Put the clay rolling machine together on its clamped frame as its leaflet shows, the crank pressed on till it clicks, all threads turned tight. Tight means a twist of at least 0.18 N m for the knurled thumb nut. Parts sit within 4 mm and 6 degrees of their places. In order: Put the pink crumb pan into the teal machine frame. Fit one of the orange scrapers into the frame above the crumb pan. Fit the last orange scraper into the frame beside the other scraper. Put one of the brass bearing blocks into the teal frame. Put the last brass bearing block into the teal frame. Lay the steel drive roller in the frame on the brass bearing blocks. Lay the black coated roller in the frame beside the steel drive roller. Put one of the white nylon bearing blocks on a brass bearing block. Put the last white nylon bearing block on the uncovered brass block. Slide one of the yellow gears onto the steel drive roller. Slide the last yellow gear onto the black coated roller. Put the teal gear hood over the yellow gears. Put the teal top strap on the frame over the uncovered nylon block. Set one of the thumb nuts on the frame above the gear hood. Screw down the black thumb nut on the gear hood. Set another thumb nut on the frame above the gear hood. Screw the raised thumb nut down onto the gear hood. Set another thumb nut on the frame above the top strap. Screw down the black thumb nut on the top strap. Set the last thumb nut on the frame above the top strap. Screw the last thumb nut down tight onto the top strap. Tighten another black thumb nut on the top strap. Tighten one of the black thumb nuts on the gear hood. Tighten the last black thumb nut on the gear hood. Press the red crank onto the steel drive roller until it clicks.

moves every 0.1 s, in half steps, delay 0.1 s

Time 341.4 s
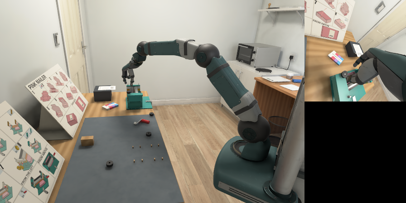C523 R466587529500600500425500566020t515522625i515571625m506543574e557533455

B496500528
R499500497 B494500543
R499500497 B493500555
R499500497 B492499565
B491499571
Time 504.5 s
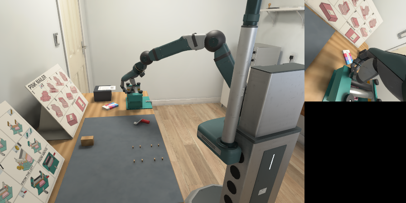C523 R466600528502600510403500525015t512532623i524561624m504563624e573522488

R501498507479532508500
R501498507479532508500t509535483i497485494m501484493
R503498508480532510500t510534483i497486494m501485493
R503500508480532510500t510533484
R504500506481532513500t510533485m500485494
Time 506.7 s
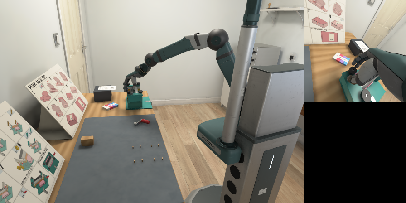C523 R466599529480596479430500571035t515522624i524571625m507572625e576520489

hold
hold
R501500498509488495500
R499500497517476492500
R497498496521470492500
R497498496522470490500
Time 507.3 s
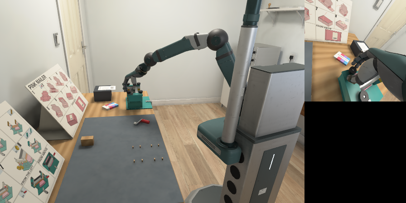C523 R466599529485598485422498563034t515523625i524571625m507572625e576520489

R499500497522470490500
R499500497522470490500
R498500495521470492500
R498500495521470492500
R500500496520470490500
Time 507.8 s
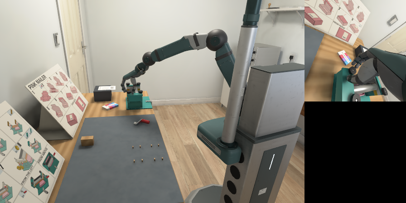C523 R466599529496600505406494535034t515523625i524571625m507572625e575521488

R500500496520470490500
R498502495521470492500
R498502495521470492500
R500500496521472492500
R502500496519474493500
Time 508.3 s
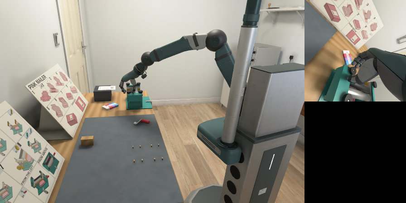C523 R466600529500598522400498510034t515523625i524571625m507572625e574521488

R501500498513482495500
hold
hold
Rt500506500i500495500m500494500
Rt500504499i500498500m499498499
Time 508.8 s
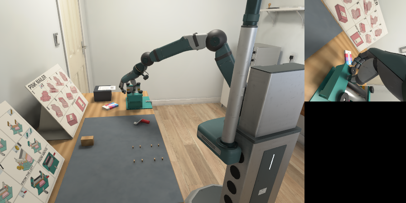C523 R466600529500596529400500499032t515523625i524571625m507571625e574521487

Rt501517496i499493499m499492498
Rt500504500i500496500m500495500
Rt500498501m500497501
Rt500495501i500497501m500503501
Ri500496500m500503500
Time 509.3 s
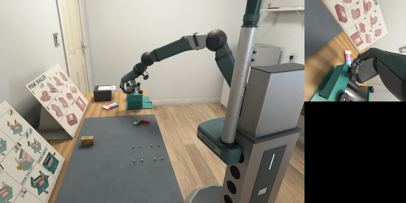C523 R466599529500596529400500499023t515528624i524565625m506566625e574521487

Rt500502500i500497500m500499500
Rt501519495i499493497m500490497
Rt503533487i497486494m499483493
Rt504535484i497483493m499483492
Rt502526490i498487496m499487495
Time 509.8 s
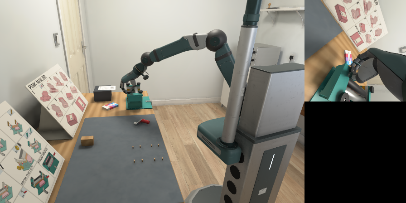C523 R466600529500596529400500499016t516532623i523562625m506564624e574521487

R500498500497502501500t502528488i498486495m500486494
R499498502490512502500t502527489
R498498504481524502500t502526489i498487495m500487494
R499498506477530502500t502526490
R499498506477530502500
R500498504478530505500t505529487i497487495m499485493
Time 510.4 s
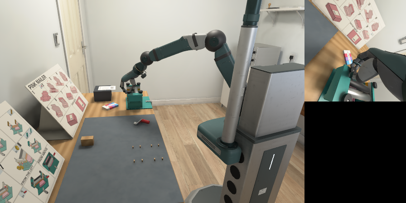C523 R466600529502599516401500517016t514532624i524561624m507564624e573522488

R501498507480532506500t506533485i497486495m499483493
R503498508479532508500t508536483i497485494m498481492
R503498508479532508500m498481492
R503498508481532509500t511535484i497487495
R504498506480532510500t511532485m500483493
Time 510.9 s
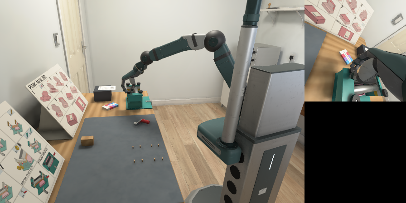C523 R466600529499600498409500541014t510532623i524559624m505564624e573522489

R504498506481532513500t512530486i497488495m500484493
R506500507481532513500t513528488i497489495
R506500507482532516500t514526490m500485494
R506500507482528514500t514525490i496489496
R505500504489518508500
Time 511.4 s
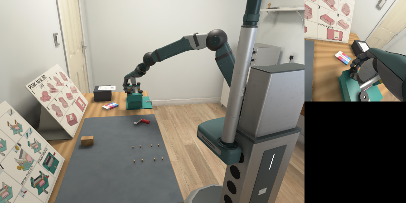C523 R466600529485597483424500565014t509533623i525560625m506564624e575521489

Rt514524490m499485494
Ri497488495
Rt514524491
Rt511518494i498491496m500489496
Rt503506499i499497499m500496499
Rt499499500i500501500m500501500
Rt499497500i499504500m500503500
R503500504t500495500i500505500m500505500
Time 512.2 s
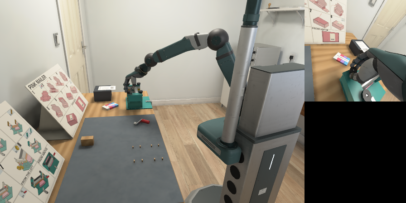C523 R466599529480596480429500570017t510532623i525562625m506565625e576520488

Rt503490500i500509500m500509500
Rt504492501i499509500m500505501
Rt504495501i499505500m500501501
Rt503499501i499501500m500498500
R499500497
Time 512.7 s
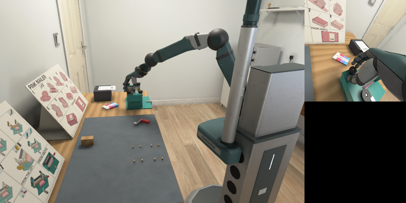C523 R467600529480596480429500571036t513522624i524573625m506573625e576520489

Ri500499500
R500500500
hold
hold
R500498500508488497500
R498498499517476492500
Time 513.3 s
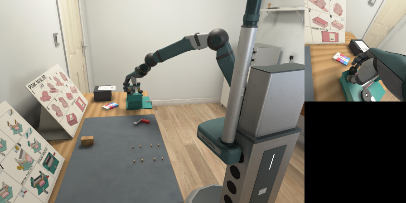C523 R467600529480596480428500570034t515522625i524572625m506571625e576520488

R497498496522472490500
R497498496522470490500
R499500497522470490500
R499500497521472492500
R499500497521472492500
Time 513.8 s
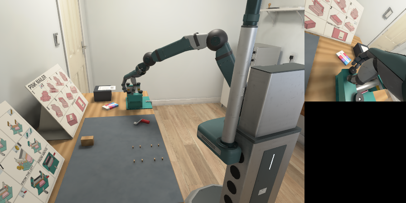C523 R467600529492600495412495548034t515522625i524572625m506571625e575521488

R500498496522470490500
R500500496522470490500
R498500495519472491500
R497500496519472491500
R499500497522470490500
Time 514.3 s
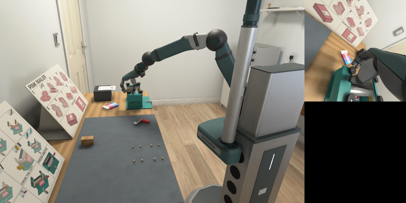C523 R466599529498599514403495522034t515522625i524572625m506571625e574521488

R502500496521470492500
R502500496519472493500
R499500497513484495500
R498500499505494498500
R500500500
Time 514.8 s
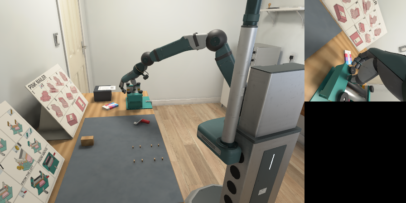C523 R466599529500596529400500500034t515522625i524572625m506571625e574521487

Rt500507500i500494500m500495500
Rt501504499i500497500m500499500
Rt502517496i499492499m500493498
Rt500505500i500495500m500496500
Rt500499501
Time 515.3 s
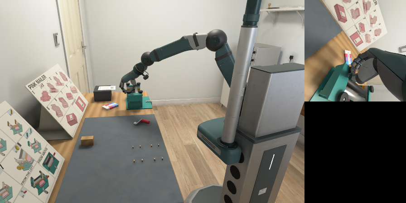C523 R467599529500596529400500500020t515531623i524566625m506566624e574521487

R500500500500500500500t500495501i500502500m500501501
Rt501514496i499494498m500495498
Rt503530488i498486495m500488494
Rt505539481i497480493m499483492
Rt505536482
R498498499498502499500t506536482i497479492m499483492
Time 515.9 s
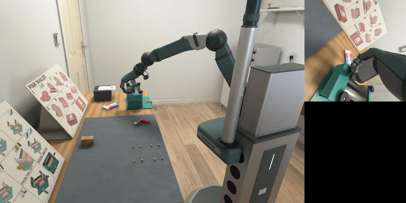C523 R467600529500596529400500500016t515533623i524564625m506563624e574521487

R497498501491512500500
R498498504481524502500
R499498502477530502500m500484493
R498498504477530502500
R500498504478532505500t509535483i496483494m499485494
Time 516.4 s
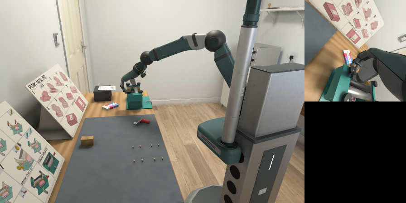C523 R466600529503599516401500516015t511532623i525562624m507563624e573522488

R501498503477532507500t510534484i496484494
R501498503479532508500t511532485i496486494m498486494
R502498505479532508500t513530487i496487495m499486494
R504498506480532510500t514528488m500486495
R503498508480532510500i497488495
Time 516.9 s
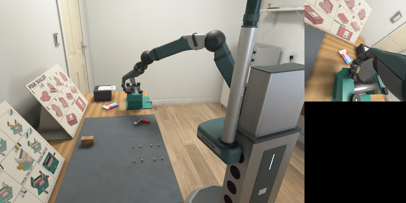C523 R466599529497600495411499546015t513532623i524561625m506565624e573521489

R505500509479532512500t510528488
R506500507481532513500
R506500507480532515500t510529487i497487495m498484493
R506500507482530514500
R506500507489518510500t512530487
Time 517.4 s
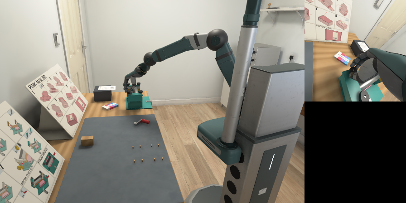C523 R466599529481596480427500569015t512533623i525561625m505564624e576520488

Rt513531486i496485494m500484493
Rt513532484i496484493
R502498505498502499500
Rm500483493
Rt514533484i496483493
Rt511526490i497487495m500487495
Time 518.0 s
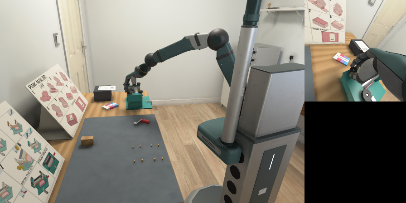C523 R466599529479596479429500571015t512533623i524562625m506564624e576520488

Rt504509498i499495499m500495499
Rt500499500i500501500m500501500
Rt500497500i500503500m500503500
Rt500496500i500505500m500505500
Rt502491500i499508499m500509500
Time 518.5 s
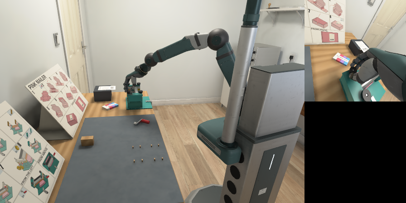C523 R466599529479596479430500571019t511531624i525564625m506566624e576520488

R500500500t503490501i499508500m500505501
Rt503494501i499504500m500501501
hold
Rt501501500
Rm501500500
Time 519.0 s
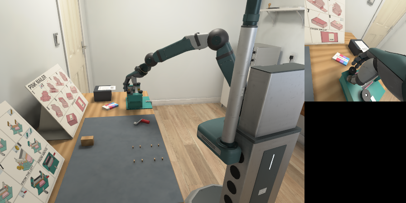C523 R467599529479596479430500571035t514521624i524572625m506571625e576520489

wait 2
R499500497509488495500
R499500497519476493500
R498498499522470490500
R499498497522470490500
R497500496522470490500
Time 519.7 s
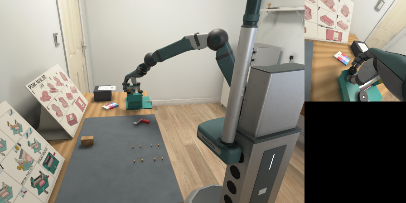C523 R467599529486598487420497560034t515522624i524571625m507571625e576520488

R497500496522470490500
R499500497522470490500
R500500496521470492500
R498500495521470492500
R498500495521470492500
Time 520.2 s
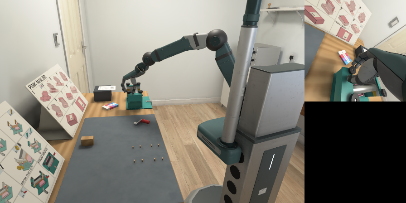C523 R467599529496600507406494532034t515522624i524571625m507571625e575521488

R500500496522470490500
R500500496522470490500
R500502496521472492500
R500502496519474491500
R502500496511482494500
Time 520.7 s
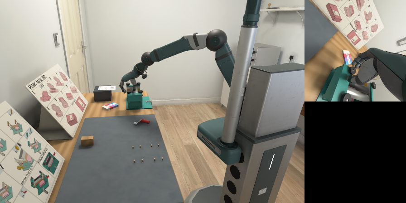C523 R466600529499597526400498505034t515522624i524571625m507571625e574521487

hold
R500500500
Rt500505500i500495500m500494500
Rt501503499i500498500m500498499
R500500500500500500500t501516496i499493498m499492497
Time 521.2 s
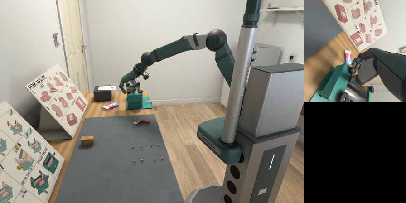C523 R466599529500596529400500499032t515523624i524571625m507570625e574521487

Rt500503500i500496500m500495500
Rt500506501m500497501
Rt500500501i500501500m500500501
Rt502518494i499494498m499493496
Rt504531486i498486495m499486493
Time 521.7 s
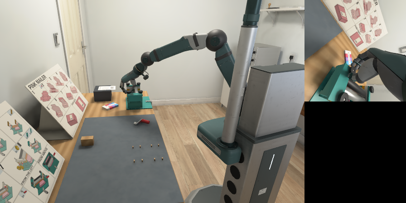C523 R466599529500596529400500499021t515530624i523566625m506565625e574521487

R500500500497502501500t505535482i498483494m499483491
R499498502490512502500t505536482i498481494m499482492
R496498503481524502500m499481492
R496498503477528502500
R497498505477530502500
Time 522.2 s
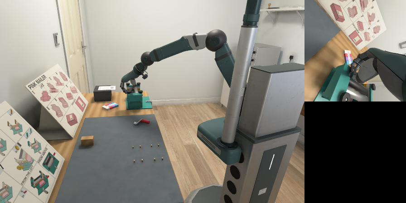C523 R467600529501597523400500508016t513533623i524563624m505563624e573521488

R499498506478532505500
R499498506479532508500
R501498507479532508500t511535483i497485494m501483493
R501498507479532508500t513534484i497486495m501484493
R504498506478532510500t513532485i497487495
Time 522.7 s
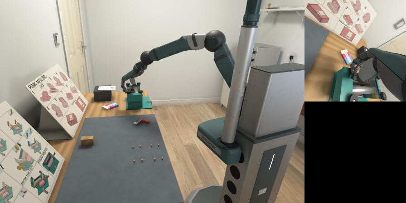C523 R466600529500600503406499535015t509533623i525561624m505563624e573522489

R504500506480532510500t514531485i497488495m499484493
R504500506479532512500t515530486i497489495m499484493
R506500507481532513500t513529487i497489496
R507502510480532515500t510530486i497489496m499482493
R507502508482530514500t510533484i497488495m498480491
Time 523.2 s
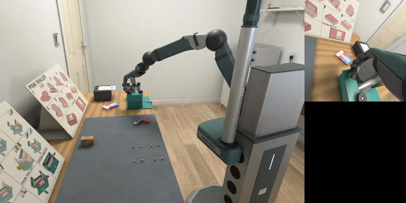C523 R466599529487598485422499562015t514533623i524561624m507566625e575520488

R506502507487520509500
Ri497487495
Rt511534483
Ri497485494
Rt509527489i498489496m500485495
Rt503510497i499496498m500495498
Rt500499500i500501500m500501500
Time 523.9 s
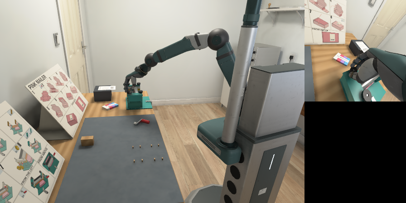C523 R466599529479596480429499570015t513533623i524561625m505565624e576520488

Rt500497500i500503500m500503500
Rt500495500i500505500m500505500
Rt502491500i499508500m501509500
Rt502490501i499509500m501505501
R501500498t502494501i500505501m501501501
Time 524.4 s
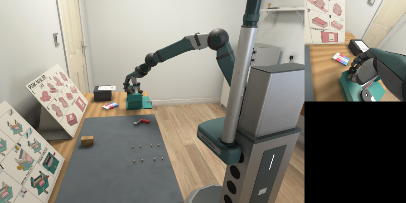C523 R467599529479596479430500571030t514525623i524569625m505572624e576520489

Rt501498501i500501501m501498501
Rt500501500
Ri500499500
Rt500501500
hold
R500496500
R502476501503496499500
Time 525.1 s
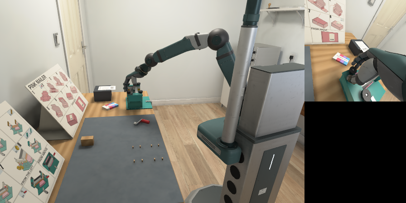C523 R467599529479596479429500571034t515522624i524571626m506571625e576520488

R505456503506492496500
R513464501511484494500
R519486502517478492500
R522496501519474491500
R522498501522474490500
